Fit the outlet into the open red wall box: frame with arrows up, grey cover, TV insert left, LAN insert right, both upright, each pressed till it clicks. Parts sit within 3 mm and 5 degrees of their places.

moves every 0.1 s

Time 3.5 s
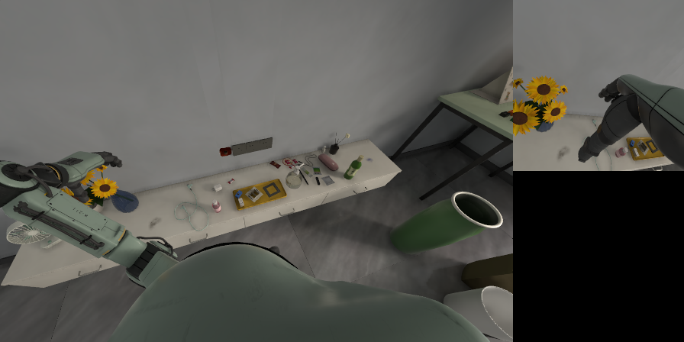C551 R363617334477596514511488599115t519487648i527625649m505626650r484626645e426633273 E479552

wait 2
Ri501500500m501500500r500488501
Ri502500500m502500500r500451492
Ri503500500m502500500r502430465
Rm502500500r503441438
Rr504473445
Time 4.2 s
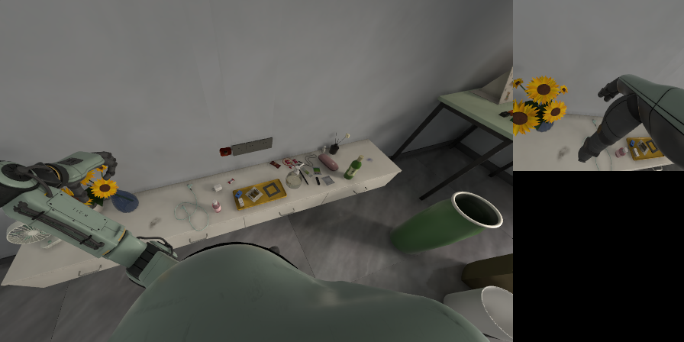C551 R363617334477596514511488599115t519487647i530625649m507626650r486554610e426633273 E479552

hold
Rr500500491
Ri500499500
R504502493503497501500t500504501i500494501m500496500
R511504483507492501500t500507501i500491501m500493500
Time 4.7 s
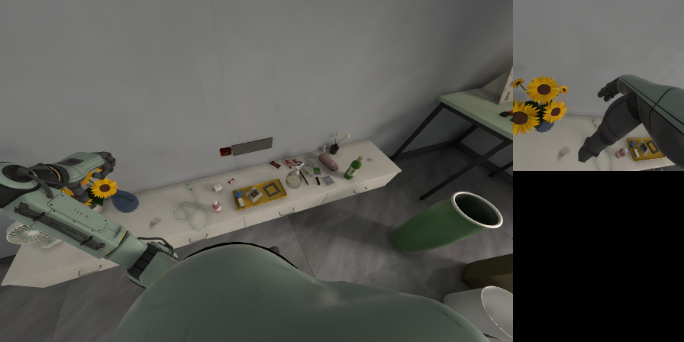C551 R364617333476596515509487599115t520488648i530623650m508625650r487548580e428635272 E479552

R515509474510486501500t500510501i500489500m500490500
R515514468511481502500t500510500i500490500m500489500
R513519465512479501500t500510500i500490500m500489500
R510522464512478500500t500510500i500490500m500489500
R507524464511477500500t500511500i500489500m500490500
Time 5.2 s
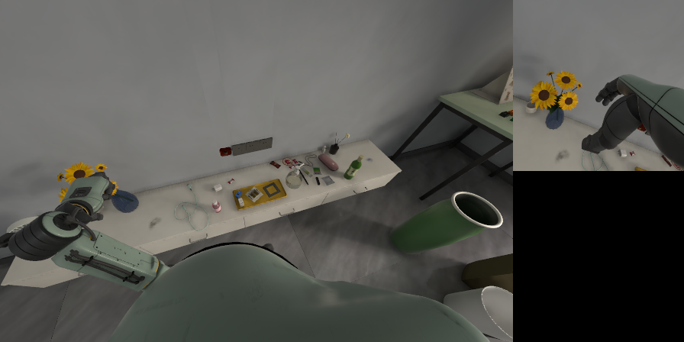C551 R371625316468591526476466591084t520504649i530605650m508608650r487548580e449653258 E479552

R506525464510476500500t500511500i500490500m500489500
R506526464510476500500t500510500i500496500m500494500
R506526463510476500500t500503500i500496500m500495500
R506526462510477500500t500503500m500496500
R507526463510477500500t500502500m500498500
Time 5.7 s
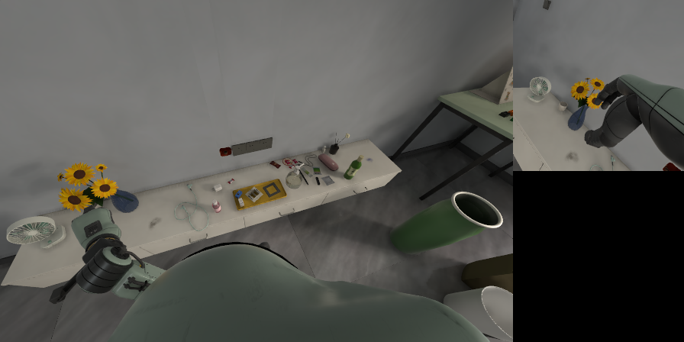C551 R373637298458586527443451566063t520515649i530596650m508598650r487548580e479664247 E479552

R506524466508479500500t500514498i500493499m500493498r500500497
R506519471507483501500t500501500i501500500m500499500r499500500
R505515478505487501500r500500501
R503511485503491501500
R501506491501494500500t500498500i500501500
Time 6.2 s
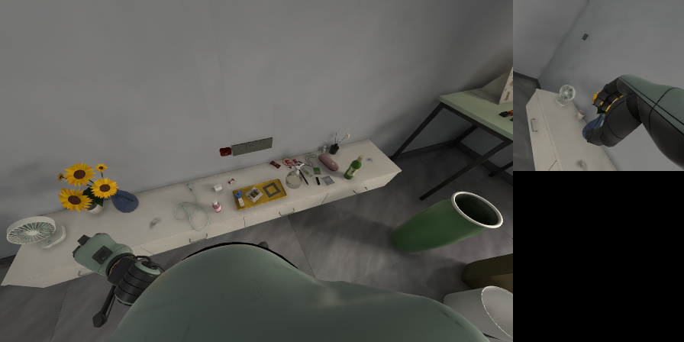C551 R376647281449582525427443537057t520518649i531594650m508594650r487548580e499665241 E479552

R501504495501497500500
hold
R500501499500499500500
hold
hold
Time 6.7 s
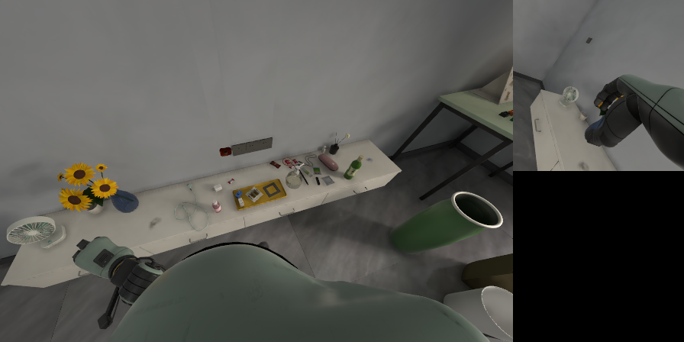C551 R377648280448582524425443533058t520518649i531594650m508595650r487548580e501665240 E479552

hold
B499500504
B498500512
B497500520
R500500499 B496500527
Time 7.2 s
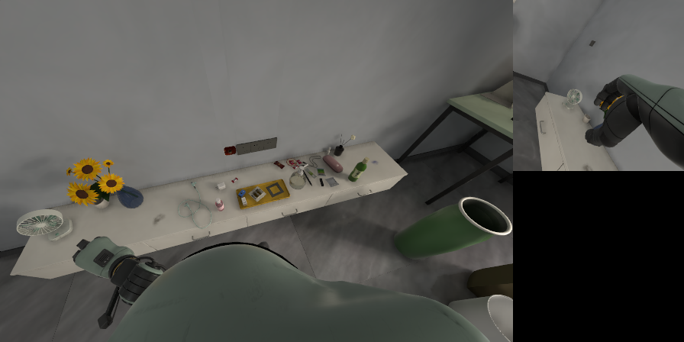C551 R377648280448582524425443534058t520518649i531594650m508595650r487548580e501665241 E479552

B495500534
B493500541
B492500547
R500500499 B492500552
B491499557
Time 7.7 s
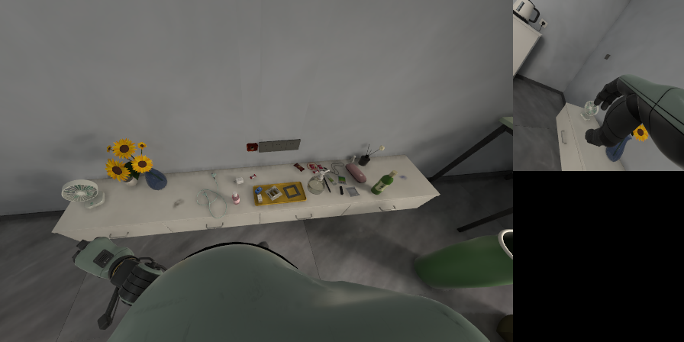C551 R377648280448582524425443534058t520518649i531594650m508595650r487548580e501665241 E479552

B490499560
B490499562
B490499565
B489499566
B489499566
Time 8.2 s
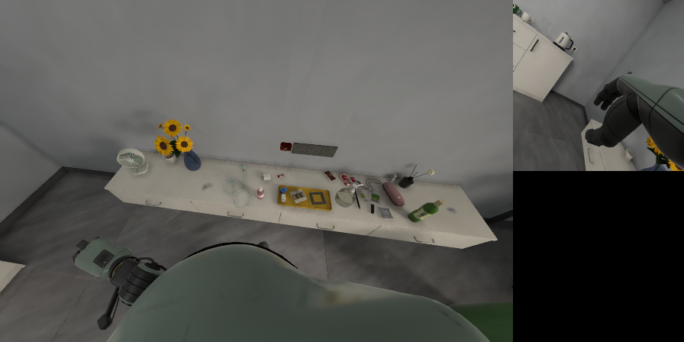C551 R377648280448582524425443534058t520518649i531594650m508595650r487548580e501665241 E479552

R500499499 B490499566
B490499564
B490499562
R500500500 B490499558
B491499554
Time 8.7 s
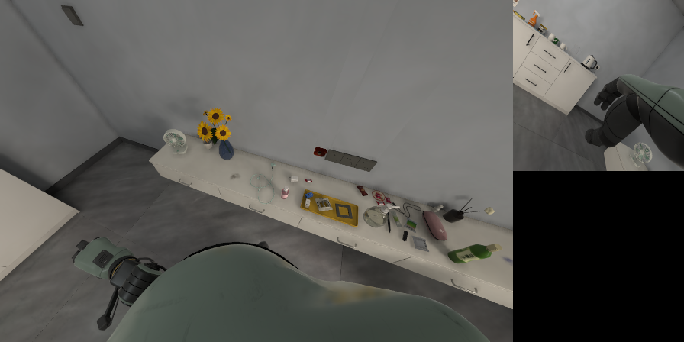C551 R376648279448582524425443534058t520518649i531594650m508595650r487548580e501665241 E479552

B492499549
B493499544
R500500501 B494500537
B495500530
B497500524
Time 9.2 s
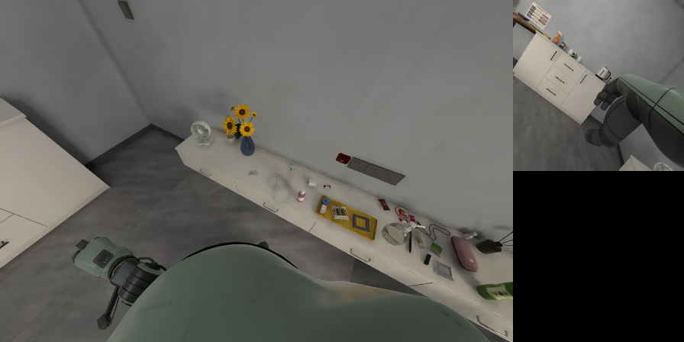C551 R376648280448582524425443534058t520518649i531594650m508595650r487548580e500665241 E479552

R501500501 B498500517
B499500509
B502500501
B510500492
B521499483
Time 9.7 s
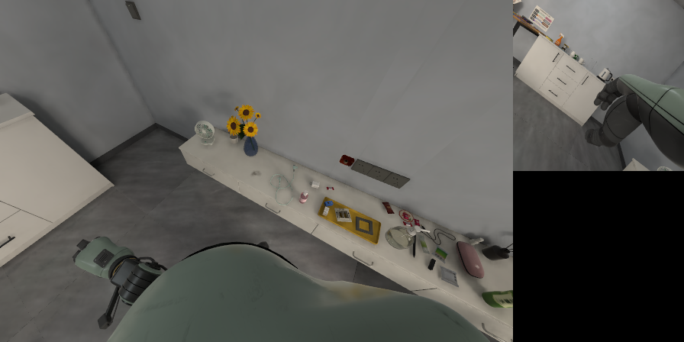C551 R377648280448582524425442533058t520518649i531594650m508595650r487548580e501665240 E479552

B532499475
R500501503 B541499470
B548498464
B553498458
B556498456
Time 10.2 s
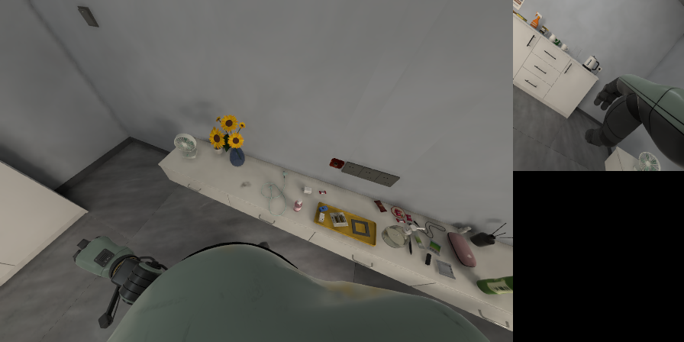C551 R377648280448582524425443533058t520518649i531594650m508595650r487548580e502665238 E479552

B557498455
B556498456
B552498458
B546498463
B538499470
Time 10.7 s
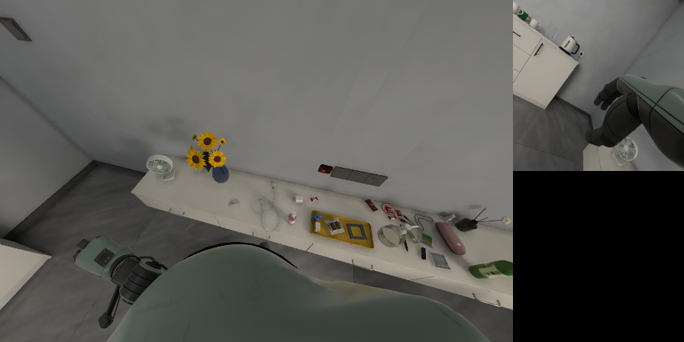C551 R377648280448582523425443534058t520518649i531594650m508595650r487548580e501665238 E479552

B529499478
B518499485
R500499498
hold
hold
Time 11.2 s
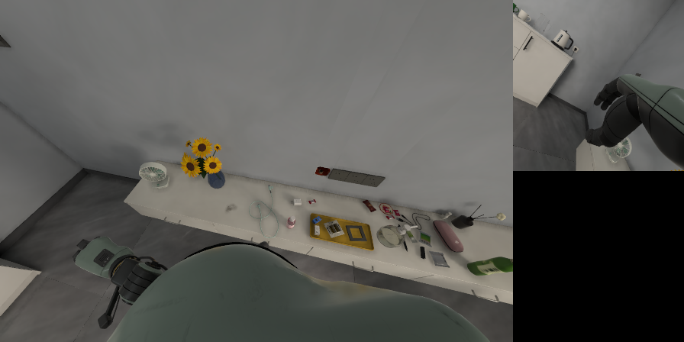C551 R377648280448582524425443533058t520518649i531594650m508595650r487548580e500665241 E479552

hold
hold
B500500500 E492500
E468500
E435500
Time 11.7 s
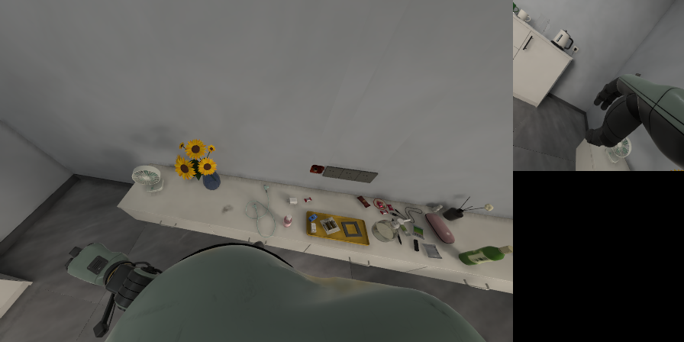C551 R373648271446582520423443528058t520518649i531594650m508595650r487548580e500665241 E475552

E405500
E388500
E390500
E410500
E444500
